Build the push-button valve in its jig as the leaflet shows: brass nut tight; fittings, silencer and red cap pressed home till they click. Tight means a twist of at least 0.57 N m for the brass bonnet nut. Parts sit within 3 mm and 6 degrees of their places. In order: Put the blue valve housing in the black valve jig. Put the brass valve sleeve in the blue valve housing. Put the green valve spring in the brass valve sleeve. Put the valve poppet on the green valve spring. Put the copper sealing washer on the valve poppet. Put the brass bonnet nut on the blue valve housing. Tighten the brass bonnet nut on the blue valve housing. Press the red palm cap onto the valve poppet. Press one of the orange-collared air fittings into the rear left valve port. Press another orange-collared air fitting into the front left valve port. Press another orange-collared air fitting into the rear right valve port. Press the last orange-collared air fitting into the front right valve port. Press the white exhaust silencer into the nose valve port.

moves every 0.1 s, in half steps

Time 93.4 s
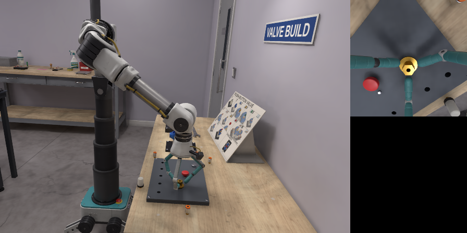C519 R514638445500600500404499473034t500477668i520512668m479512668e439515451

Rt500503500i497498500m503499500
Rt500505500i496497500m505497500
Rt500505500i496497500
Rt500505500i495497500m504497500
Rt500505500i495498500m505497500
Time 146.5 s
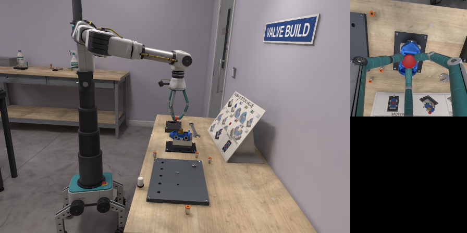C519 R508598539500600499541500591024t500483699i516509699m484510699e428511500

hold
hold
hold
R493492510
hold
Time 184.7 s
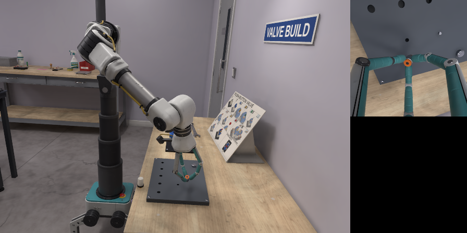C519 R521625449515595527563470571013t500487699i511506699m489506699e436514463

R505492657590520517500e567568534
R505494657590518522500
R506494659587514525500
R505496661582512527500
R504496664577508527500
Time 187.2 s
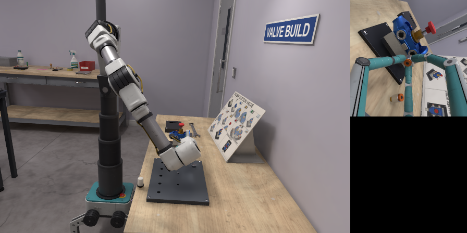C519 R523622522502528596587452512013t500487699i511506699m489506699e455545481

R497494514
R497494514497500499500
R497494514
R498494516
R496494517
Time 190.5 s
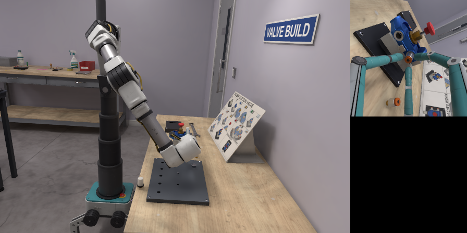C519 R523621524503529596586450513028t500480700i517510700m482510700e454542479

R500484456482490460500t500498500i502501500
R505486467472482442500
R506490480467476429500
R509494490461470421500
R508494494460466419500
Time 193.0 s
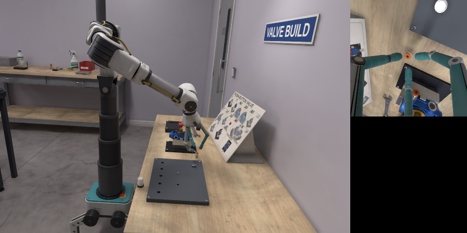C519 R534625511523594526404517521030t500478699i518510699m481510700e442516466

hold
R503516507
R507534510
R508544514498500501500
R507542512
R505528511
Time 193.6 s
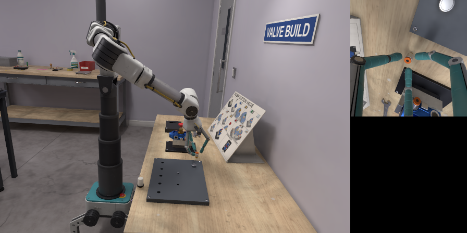C519 R536631512522594526404517521030t500478699i518510699m481510700e446519467

hold
hold
Rt500502500i498499500m503499500
Rt500505500i496498500m505497500
Ri496498500
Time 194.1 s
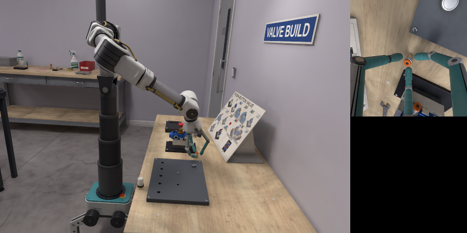C519 R536633513522594525404517521025t500481699i517510699m484509700e447520468

Rt500505500i496498500m505497500
Rt500505500i496498500m505497500
Rt500505500i496498500m505497500
Rt500500501i496498500m501500500
Rt500502500i499499500m503498499
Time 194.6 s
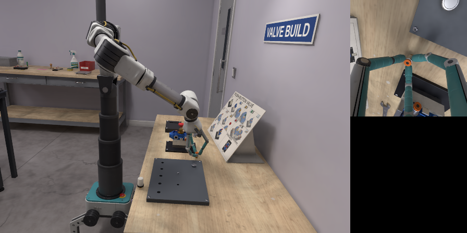C519 R536633513522594526404517521015t500486700i512507700m489507700e447520468

Rt500506497i494496497m509495496
Rt500509496i492495496m511493495
Rt500506498i493496498m508495497
Ri493496498
hold
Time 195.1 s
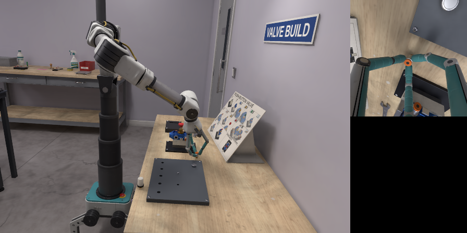C519 R536633513522594525404517521013t500487699i511507699m490506700e447520468

hold
R497480503503502501500
R495462502506508504500
R489456500517522508500
R482462499526538515500
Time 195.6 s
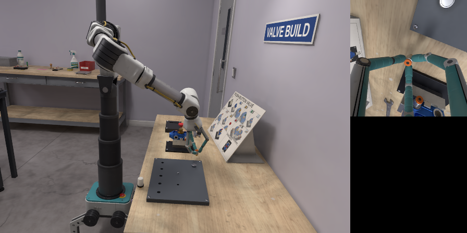C519 R536629513522594528404514526013t500487699i511507699m490506700e445518467

R477474497538552523500
R472482497546562530500
R470490496550568539500t500506498i492496497m507493497
R468492497552570543500
R471492498551570547500i493496497m507494497
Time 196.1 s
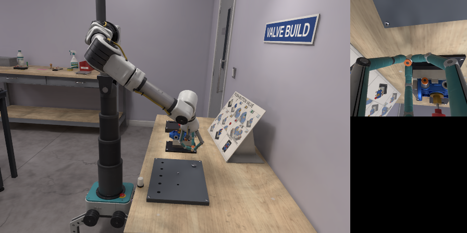C519 R530625513518586547425481563013t500487699i511507699m489506700e440519465

R471494498550570550500t500507498i493496497m509494497e488512499
R471494498551566556500i492495497e499514503
R471496498550562559500t500508497i491494496m511493496
R471494498548558564500
R471496498547556567500
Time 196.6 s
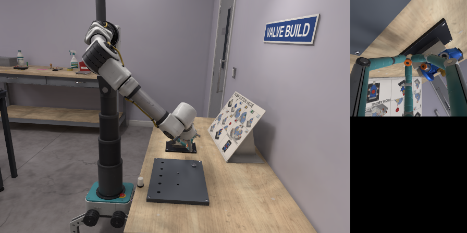C519 R524624514513571569476435572012t500487699i511506699m490506700e438522465

R471496498547554571500t500507498i492496497m509494496
R471496499545550574500t500505499i494497498m507495497
R471496499544546577500t500507498i493496497m508494496
R470496500543542579500t500506498i494497498m507495497
R468496501542538582500i493496498m507494497
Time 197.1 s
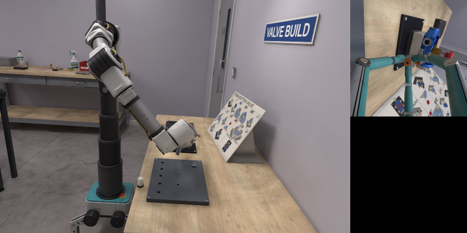C519 R518622514508551585539420545013t500487699i511506699m489506699e442529468

R464496503541534583500
R464498512538528582500t500507498i493496497m508494497
R465502524534522577500
R474504540525514557500
R484508548515508535500
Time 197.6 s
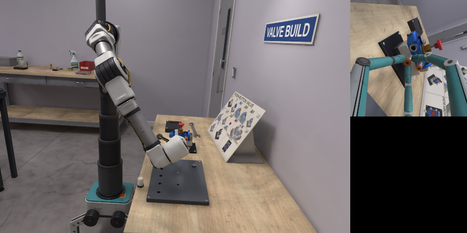C519 R511621517502531595583446515013t500487699i511506699m489505700e446537472

R492504541
R495502524502502505500
hold
R497498503
hold
hold
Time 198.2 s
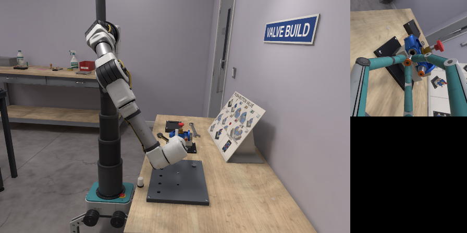C519 R511622522502528596587452512013t500487699i511506699m489505700e446538473

R498496505
R498496510500498500500
R499496512
R497496514498496501500
R497496514
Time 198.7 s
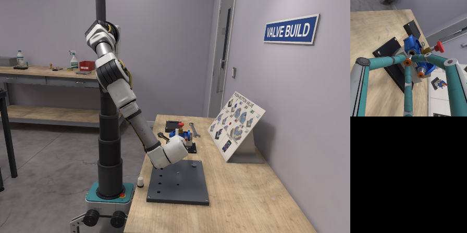C519 R511622523501528596587452513013t500487699i511506699m489505700e446538473

R497494514
R497496514499498498500i494495497
R498496516
R498496516e513500505
R499496518e511498504
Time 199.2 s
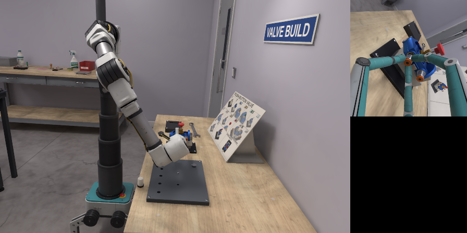C519 R511622526500528596586452514013t500487699i511506699m489505700e447538473

R499496518t500506498i494496498m507495497e506500504
R497498519
R496498517
R497496519m507496498
R497496519t500507498i493495498m508495498
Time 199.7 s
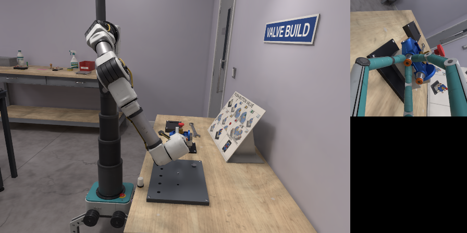C519 R511622528500528596586452514013t500486699i511506698m489505699e447537473

Rt500508497i492495497m509494497
R497496503t500509497m510494496
hold
hold
hold
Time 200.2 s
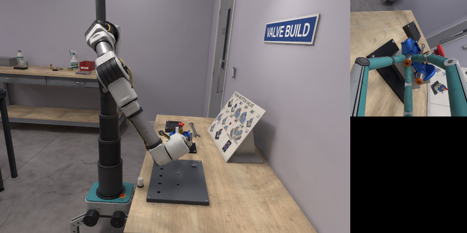C519 R511622528500528596586452514012t500487699i510506698m489505700e447536473

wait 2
R496498502
R497498499t500507498i494496498m508495497
Rt500502499i498499499m503498499
R497498499t500499500i501500500m499500500
Rt500499500i501500500
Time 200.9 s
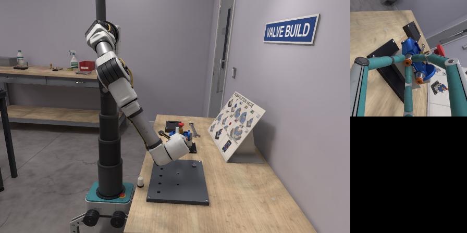C519 R511622528500528596586452514015t500485699i512506698m488506700e447537473

Rt500498500i501501500m498501500
Rt500498500i502501500m498501500
Rt500497500i502501500m497502500
Rt500499500
Rt500499500i502501500m497502499
Ri502501501m498502500
Rt500499501i502501501
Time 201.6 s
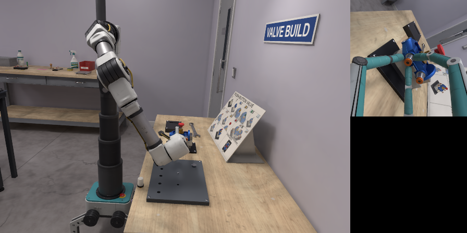C519 R511622528500528596586452514024t500482699i516509699m484509699e447537473

hold
R497496499t500499500
R497492484i500501500
R497488462497498499500t500498500i502501500m498501500
R492486438493494490500t500495500i505503500m495503500
R485482421487488480500
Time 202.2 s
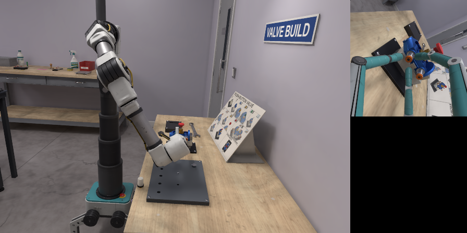C519 R510621522499530596585451516030t500479700i518510700m481511700e447537473

R475480408477476462500
R467480399468462446500
R460480393461450436500
R458480390460444433500
R457480392460438434500
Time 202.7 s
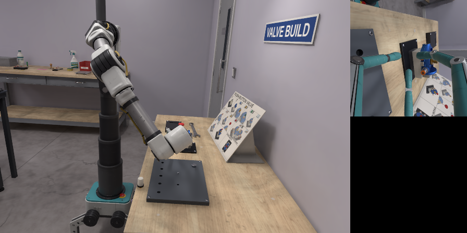C519 R504619501491551585555431547037t500476699i521512700m478513700e443528468

R458482394461432436500
R459482396464428442500
R460482398463424446500
R458482398466420452500
R457484397467416455500
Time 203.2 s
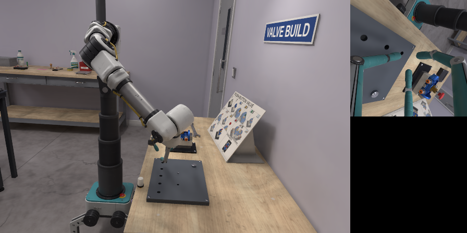C519 R495618477480577561493437577037t500476699i521512700m478513700e436517464

R454484391470412461500
R453486387471410465500
R451490384473412473500
R449496389476420480500
R456510419481438486500
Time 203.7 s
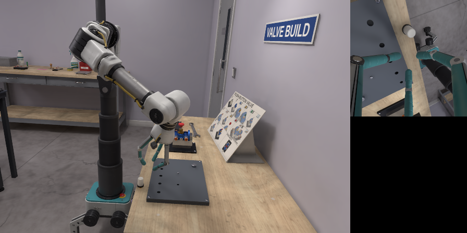C519 R485618451473592529434460564037t500476699i521512700m478513700e429511461

R466524452488460492500
R479522481
hold
R494502501
hold
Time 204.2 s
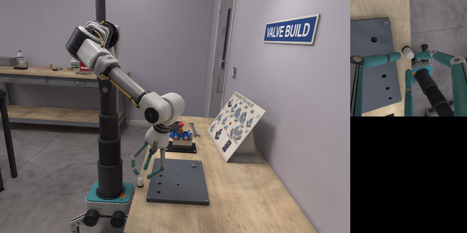C519 R481622444472594520423466553037t500476699i521512700m478513700e427511461

hold
hold
R493510505
R488522507
R484530509
R484532509
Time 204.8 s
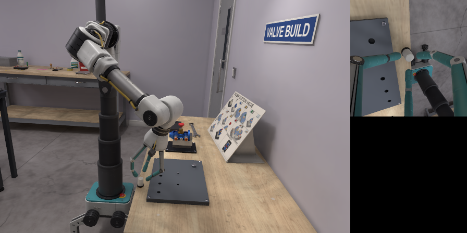C519 R480625445472594520423466554037t500476699i521512700m478513700e427512461

R486530508
R489526509
R492516508
R493508505
hold
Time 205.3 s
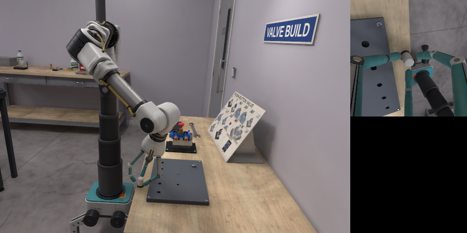C519 R478630445472594520423466554037t500476699i521512700m478513700e427513461

R497498503t500503500i497499500m503498500
Rt500505500i496498500m505497500
Rt500505500i496498500m505497500
Rt500505500i496497500m505497500
Rt500505500i496497500m505497500
